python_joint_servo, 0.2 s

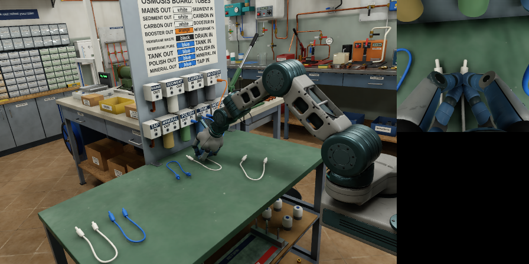R joints -79 82 42 89 1 11 136, 698 122 23, 63 -5 -77, -60 -66 -45, 4, tips 0 -10 160, 11 0 160, 0 13 158, -13 0 158. Torso joints 579. Base. Camera -133 903 538, 69 -64 -34, -70 -71 -8
arm.servo_j([-1.376, 1.435, 0.726, 1.547, 0.015, 0.184, 2.374])
arm.gripper.move(0.004)
arm.move_thumb(0.000, -0.010, 0.160)
arm.move_index(0.011, 0.000, 0.160)
arm.move_middle(0.000, 0.013, 0.158)
arm.move_ring(-0.013, 0.000, 0.158)
torso.move(0.579)
base.move(0.000, 0.000, 0.000)

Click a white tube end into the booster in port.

arm.servo_j([-1.377, 1.438, 0.725, 1.554, 0.014, 0.188, 2.373])
arm.gripper.move(0.000)
arm.move_thumb(0.000, -0.003, 0.156)
arm.move_index(0.002, 0.000, 0.155)
arm.move_middle(0.000, 0.007, 0.155)
arm.move_ring(-0.006, 0.000, 0.155)
